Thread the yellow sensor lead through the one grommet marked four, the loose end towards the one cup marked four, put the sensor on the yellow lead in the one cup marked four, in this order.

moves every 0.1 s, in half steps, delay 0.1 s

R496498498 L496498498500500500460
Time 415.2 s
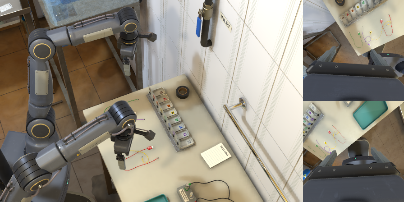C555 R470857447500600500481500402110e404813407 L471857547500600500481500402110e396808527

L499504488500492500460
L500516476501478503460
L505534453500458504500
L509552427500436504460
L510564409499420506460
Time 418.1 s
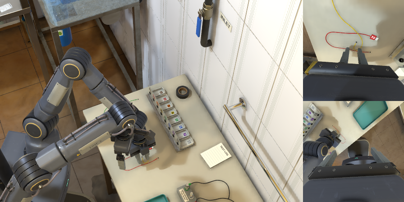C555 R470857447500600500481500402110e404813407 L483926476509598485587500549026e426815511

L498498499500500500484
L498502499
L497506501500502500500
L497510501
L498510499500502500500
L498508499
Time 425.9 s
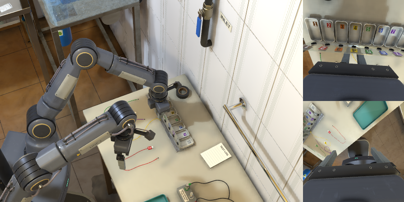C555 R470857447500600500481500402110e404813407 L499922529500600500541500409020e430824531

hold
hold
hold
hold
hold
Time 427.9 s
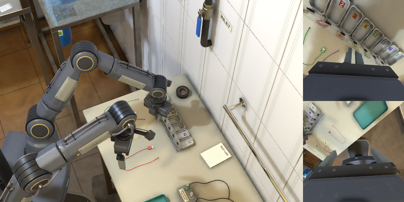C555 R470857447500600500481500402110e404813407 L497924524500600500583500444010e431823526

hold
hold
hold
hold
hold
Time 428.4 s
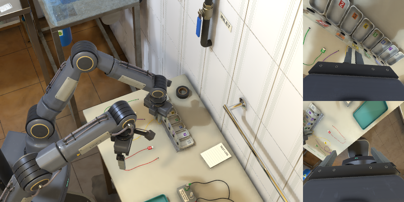C555 R470857447500600500481500402110e404813407 L497924524500600500583500444010e431823526

hold
hold
hold
hold
hold
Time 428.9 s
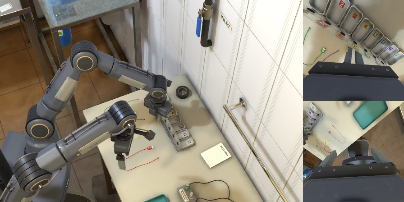C555 R470857447500600500481500402110e404813407 L497924524500600500583500444010e431823526

hold
L496498498500504500500
L493498497500520500500
L491500496501540498503
L489500495501564498500
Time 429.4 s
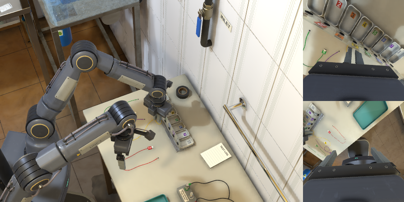C555 R470857447500600500481500402110e404813407 L496924524500600500569500427010e430823527

L488500497502584496500
L493502497503594493500
L496502498504598491495
L500502500501596489500
L500502500499598488500
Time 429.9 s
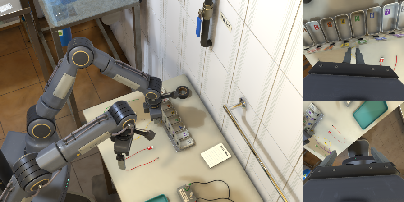C555 R470857447500600500481500402110e404813407 L496925524508600499487500401013e426822532

L500502500497596488500e484510539
L501502498495594487500
L499504497495586491500
L499506497496576494500
L499506502497552496500
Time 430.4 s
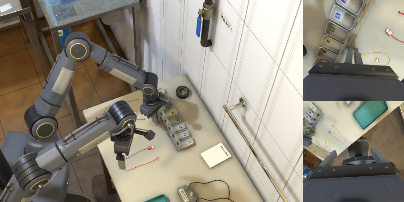C555 R470857447500600500481500402110e404812407 L496926524511599487420501440006e424826541

L500506504498534499500
hold
L498498499500504500500
L498496499
hold
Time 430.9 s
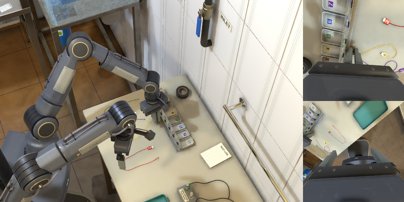C555 R470857447500600500481500402110e404812407 L496927524509598485414500448006e425828543

L499498497500498500500
L498498495500492500500
L498498495500488500500
L500502496500490500500
L499506497
L498506499500498500500
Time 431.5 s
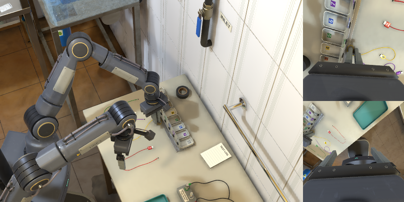C555 R470857447500600500481500402110e404812407 L496928523510598485418500443006e425828542

L498504499501498498494
L496502498
L496500498500500500500
L498498499
hold
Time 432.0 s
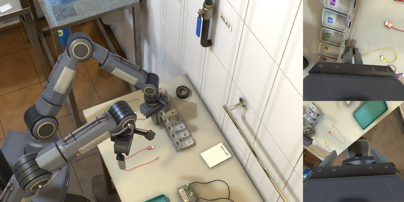C555 R470857447500600500481500402110e404812407 L496929523510598486419500442006e425828542

hold
hold
hold
hold
L496496498500498500500
L495492497500492500500
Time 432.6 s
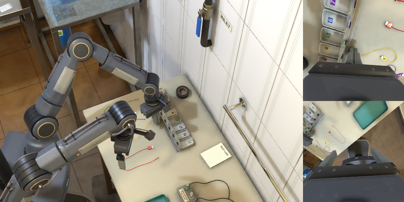C555 R470857447500600500481500402110e404812407 L496929523510598486419500442001e425828542

L488490497500474500500
L482490491500456500500
L477492487500438500500
L478494485502424501500
L478494481502418501500
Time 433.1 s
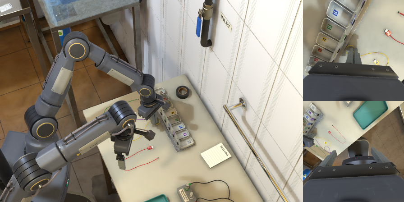C555 R470857447500600500481500402110e404812407 L492927521515598492453500412001e422822536

L480496477500416500500
L481498475500418500500
L483498474500416500500e503486466
L486498473500416500500
L491498473500416500500
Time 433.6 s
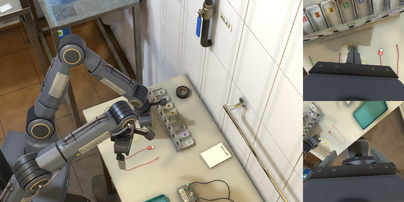C555 R470857447500600500481500402110e404813407 L488927515517598505530500405001e421816526

L495498469502416501500
L501498465500414500500
L506498465500414500500
L508498469500416500500
L513500468500416500500
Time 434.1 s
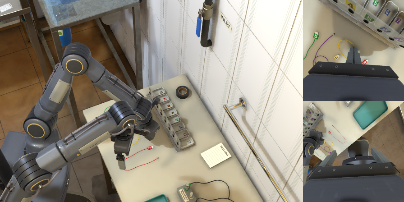C555 R470857447500600500481500402110e404813407 L489927506508599516589500454001e428817514

L519500469500416500500
L523500471500418500500e537520464
L524500474501418498500e536524466
L524502478501416498500e535526468
L525502481500416500500
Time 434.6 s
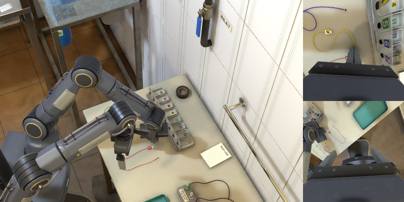C555 R470857447500600500481500402110e404813407 L495927499494598517595500531001e437822504

L525504485500420500500
L524506487500428500500
L518504491500446500500
L511502496501466498500
L504500497501484498500
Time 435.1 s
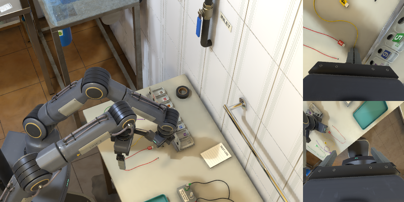C555 R470857447500600500481500402110e404813407 L501929496486598511565501576001e444828499

hold
hold
hold
L498498499500500500515
hold
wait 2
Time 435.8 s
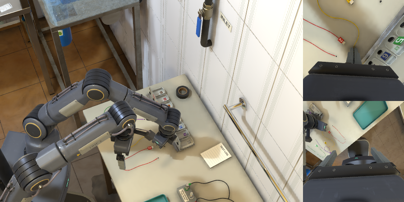C555 R470857447500600500481500402110e404813407 L501929496486598511561500579012e444828498

hold
hold
L498494499500504500500
L498486499500508500500
L500480500498524499510
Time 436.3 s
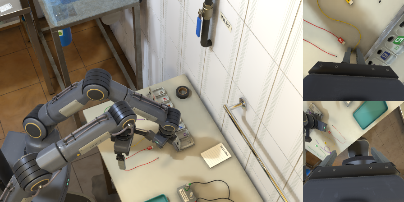C555 R470857447500600500481500402110e404813407 L501927496486598511565500576016e444827498

L499478502497548496500
L497484501495572496500
L500490500491592496500
L500496500490602497500
L498498499490608497500e487494549
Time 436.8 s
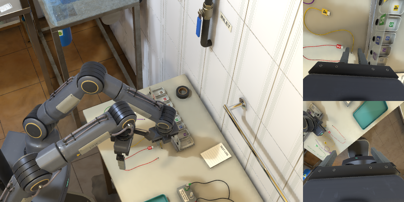C555 R470857447500600500481500402110e404813407 L501925497499599510600501506026e439823505

L497498496489608499500
L496498498488606503500
L495498497488606506500
L494498499490608506500
L494496499494606508500
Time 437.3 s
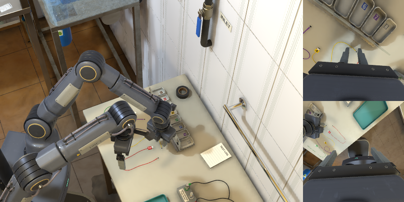C555 R470857447500600500481500402110e404813407 L501925496500600500566500425026e437824517

L493498501495606511500
L493498501497608512500
L492498503499608511500
L492498503501606512500
L492498503504606511500e515520510
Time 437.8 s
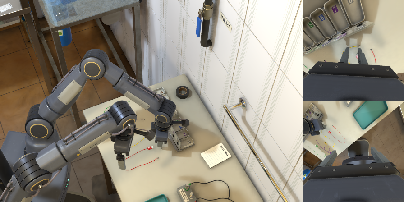C555 R470857447500600500481500402110e404813407 L499924497490599503472500404026e441829522

L494498504505604509500
L496500505505596507500
L498502504505578504500
L499504502504548502500
L498504499502526501500
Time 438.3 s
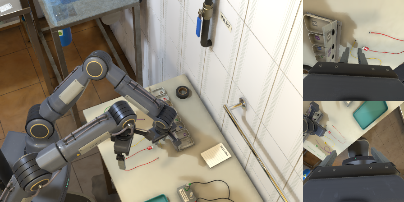C555 R470857447500600500481500402110e404813407 L499925498492599515413500451026e442832523

L497502496500510500500
L498498499
hold
L498498499
L499502497500504500488
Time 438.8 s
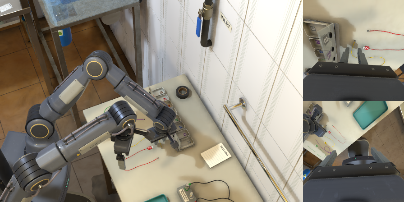C555 R470857447500600500481500402110e404813407 L499926498492599515410500455026e442832523

L501506498500514500500
L502508496500522500500
L504508497500524500500
L504506497500522500500
L501506498501518498500
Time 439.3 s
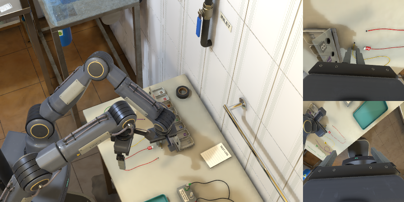C555 R470857447500600500481500402110e404813407 L500928498495599516404500472014e443833524

L499506497501512498500
L499504497
L498504499
L498504499500500500500
L498504499
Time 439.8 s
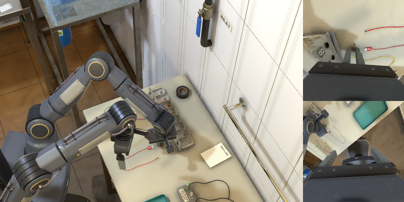C555 R470858447500600500481500402110e404813407 L500929498496599517403500477014e444833524

L498498499
hold
hold
hold
hold
hold
L498498499500500500486
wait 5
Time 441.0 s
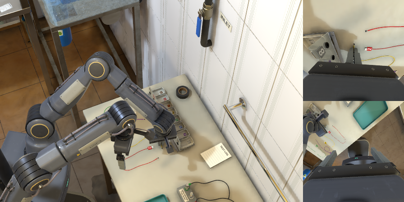C555 R470857447500600500481500402110e404813407 L500929498496599517403500477001e444833524

hold
L496492498
L496482498500498500500
L496464503500490500500
L496446509500482500500
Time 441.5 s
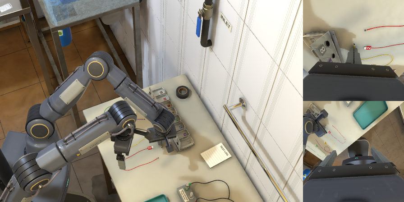C555 R470857447500600500481500402110e404813407 L500924499495599516404500472001e442832524

L493432514500474500500
L491426518500464500500
L491434524498452499500
L490444531495442496500
L489458537494432495500
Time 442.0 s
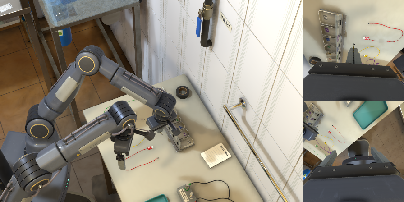C555 R470857447500600500481500402110e404813407 L498907505491599511424501435001e434825525

L489466541494424495500
L491472542495420493500
L491472542497420492500
L491472542498422490500
L493472543498422490500
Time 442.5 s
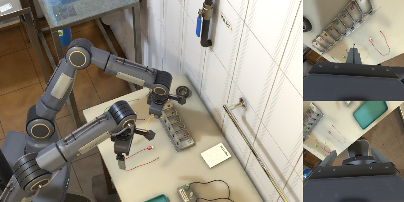C555 R470857447500600500481500402110e404813407 L496900517495600501490500401001e425820528

L492484540500428491500
L492498536502436492500
L489526528502452496500
L490552517501468498500e506508512
L490570511501480498500
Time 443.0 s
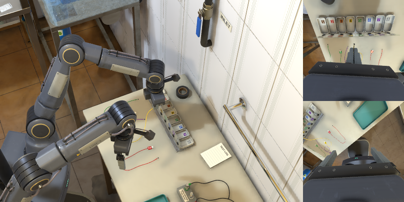C555 R470857447500600500481500402110e404813407 L494905525499600500534500406001e421818530

L492572507501488498500
L495564502500494500500
L496552500500496500500
L496538498
L498520499
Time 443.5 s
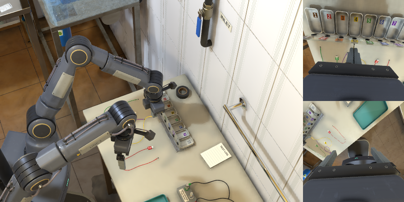C555 R470857447500600500481500402110e404813407 L494921526500600500541500409001e426822531

L498508499
L498502499
hold
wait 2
L503498499
L506498501
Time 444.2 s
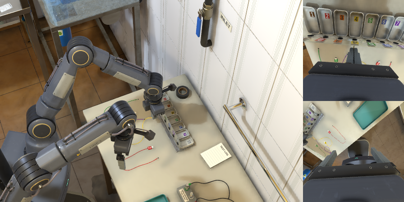C555 R470857447500600500481500402110e404813407 L494922526500600500541500409001e427822531

L507498503
L507496503
L507496503
L507498503
L507498503
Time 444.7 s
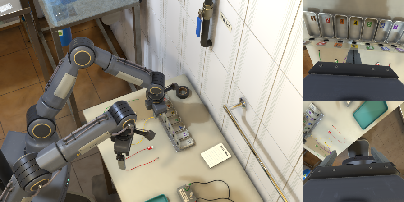C555 R470857447500600500481500402110e404813407 L496922528500600500541500409001e429824531

L507496503
L507496503
L506496501500500500519
L504496500
hold
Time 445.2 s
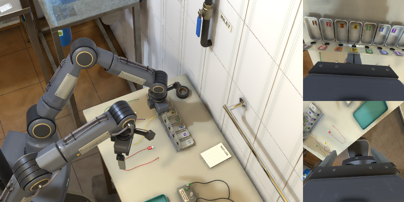C555 R470857447500600500481500402110e404813407 L499922528500600500541500409003e430825531

hold
hold
hold
hold
L496488498
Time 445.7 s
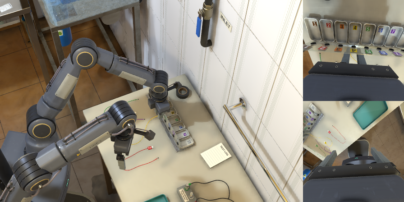C555 R470857447500600500481500402110e404813407 L499922528500600500541500409020e430825531

L495476497
L495456497
L498444499
L511448505
L526464510
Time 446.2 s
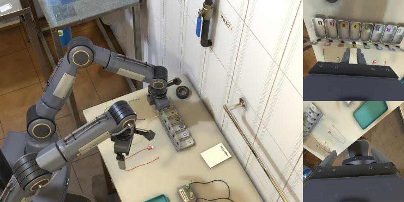C555 R470857447500600500481500402110e404813407 L499911529500600500541500409020e427822531

L532496511
L530522512
L518540509
L505546503
L498542499
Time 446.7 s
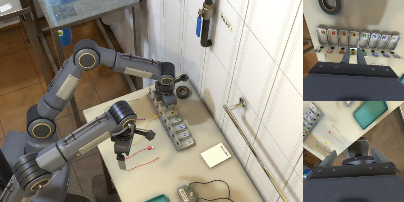C555 R470857447500600500481500402110e404813407 L506916532499600500541500409020e434827531

L495530497
L493518497
L495508497
L496502498
hold
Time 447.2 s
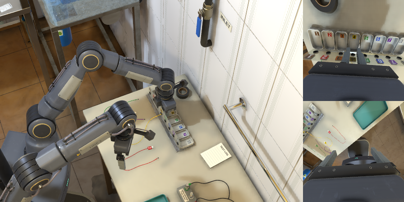C555 R470857447500600500481500402110e404812407 L505922531500600500541500409020e435828531

hold
hold
L498498499501500498480
hold
L499498497500500500500
L499496497
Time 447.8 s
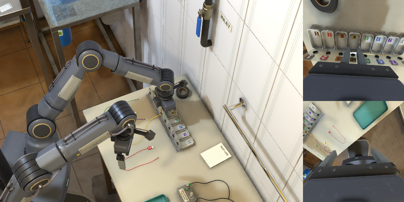C555 R470857447500600500481500402110e404813407 L505923531500600500541500409020e435828531

hold
hold
L500498500
L505498503
L513494506
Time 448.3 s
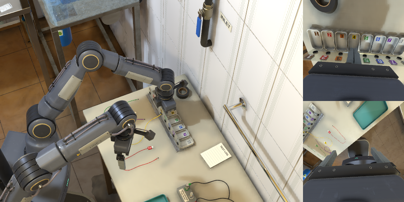C555 R470857447500600500481500402110e404813407 L505922531500600500541500409000e435829531

L523490511
L529482514
L531474515
L532472513
L528478511
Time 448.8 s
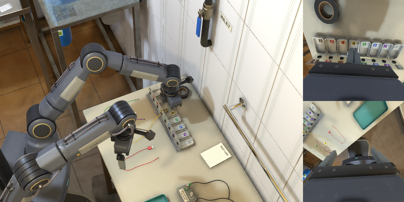C555 R470857447500600500481500402110e404812407 L513918535500600500541500409000e440833531

L521490508
L507506503
L495520497
L485528495
L482528491
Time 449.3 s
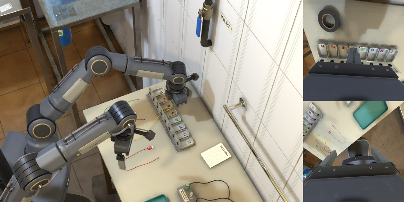C555 R470857447500600500481500402110e404812407 L516920536500600500541500409000e442835531

L484524492e497502510
L487520494
L493518497
L497514496
L498508499
